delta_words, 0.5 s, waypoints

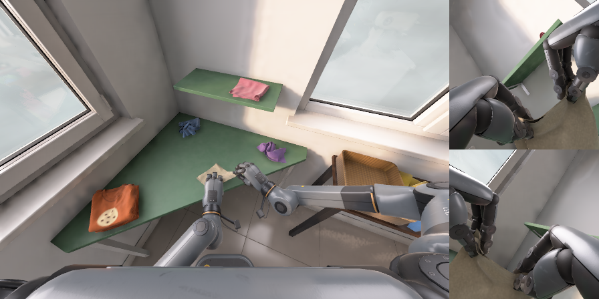R 53 568 338, -55 63 54, -38 -77 51, 0, tips 16 38 124, 24 50 125, 6 49 126, -13 48 121. L -28 570 307, 0 63 78, 0 78 -63, 0, tips 16 -41 125, 24 -54 126, 6 -51 126, -13 -48 121. Base. Head 0 50. Camera 1521, 0 77 64, 100 0 0

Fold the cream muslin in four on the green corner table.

R right 26 up 55 away 5 tipnear 13 tipright 5t504530486i499482492m500490494r500501500 L right 26 up 54 away 4 tipnear 13 tipright 5t505467484i498520491m500512493r499500500 B500500500
